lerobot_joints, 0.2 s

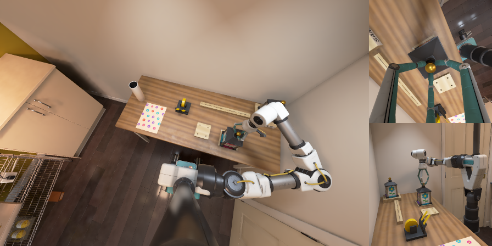R joints 77 79 -59 123 -84 105 109, 353 -315 1057, 0 0 -100, -43 90 0, 29, tips 0 -21 199, 20 9 200, -17 11 200. Torso joints 375. Base. Camera 52 0 1874, 35 7 -93, 19 -98 -1
{"j1.pos": 76.9, "j2.pos": 78.7, "j3.pos": -59.2, "j4.pos": 123.4, "j5.pos": -83.6, "j6.pos": 105.3, "j7.pos": 109.2, "grip.pos": 16, "thumb_x.pos": 0.0, "thumb_y.pos": -20.8, "thumb_z.pos": 199.4, "index_x.pos": 19.7, "index_y.pos": 9.0, "index_z.pos": 199.6, "middle_x.pos": -16.6, "middle_y.pos": 11.2, "middle_z.pos": 199.7, "t1.pos": 374.8, "forward.pos": 0.0, "left.pos": 0.0, "turn_left.pos": 0.0}

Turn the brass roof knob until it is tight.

{"j1.pos": 76.9, "j2.pos": 78.7, "j3.pos": -59.2, "j4.pos": 123.4, "j5.pos": -83.6, "j6.pos": 105.3, "j7.pos": 109.3, "grip.pos": 24, "thumb_x.pos": 0.0, "thumb_y.pos": -30.8, "thumb_z.pos": 199.4, "index_x.pos": 26.7, "index_y.pos": 15.0, "index_z.pos": 199.6, "middle_x.pos": -25.6, "middle_y.pos": 16.1, "middle_z.pos": 199.7, "t1.pos": 374.7, "forward.pos": 0.0, "left.pos": 0.0, "turn_left.pos": 0.0}
